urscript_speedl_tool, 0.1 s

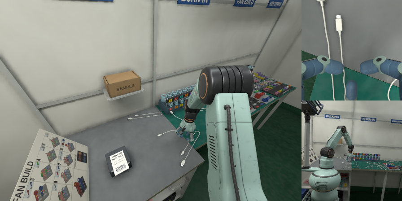R 228 659 481, 0 100 -9, -34 9 94, 28, tips 0 -22 132, 19 11 133, -19 11 133. Base. Camera 731, 0 59 81, 100 0 0

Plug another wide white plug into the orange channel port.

speedl(in_tool([0.037, -0.107, 0.006, 0.58, 0.40, 1.31]), a=5)
rq_move(204)
set_thumb([0.000, 0.000, 0.000])
set_index([0.000, 0.000, 0.000])
set_middle([0.000, 0.000, 0.000])
set_base([0.000, 0.000, 0.00])
